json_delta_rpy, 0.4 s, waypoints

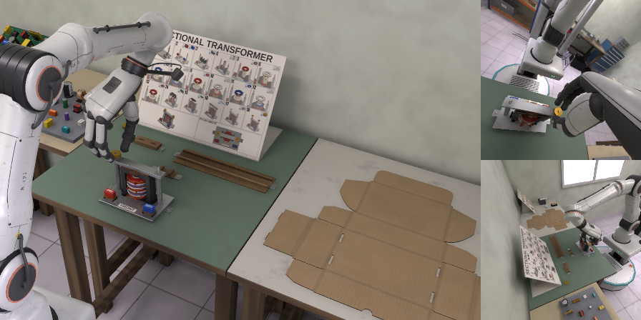R 499 7 133, 0 1 -100, -90 43 0, 26, tips 22 45 176, 33 93 178, 9 91 177, -14 57 93, -30 55 84. Base. Camera -436 -604 899, 77 24 -58, 33 -94 5

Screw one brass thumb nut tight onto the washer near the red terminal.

{"arm": {"position": {"x": -0.1, "y": 1.2, "z": -1.4}, "rotation": {"roll": -0.4, "pitch": 0.1, "yaw": 31.6}, "grip": 0.22, "thumb": {"thumb_x": 0.2, "thumb_y": -4.8, "thumb_z": 1.6}, "index": {"index_x": 0.0, "index_y": -0.1, "index_z": 0.1}, "middle": {"middle_x": -0.2, "middle_y": 1.8, "middle_z": 0.9}, "ring": {"ring_x": 0.0, "ring_y": 0.2, "ring_z": 0.8}, "little": {"little_x": -0.1, "little_y": 0.3, "little_z": 1.4}}, "base": {"forward": -0.1, "left": 0.0, "turn_left": 0.0}}
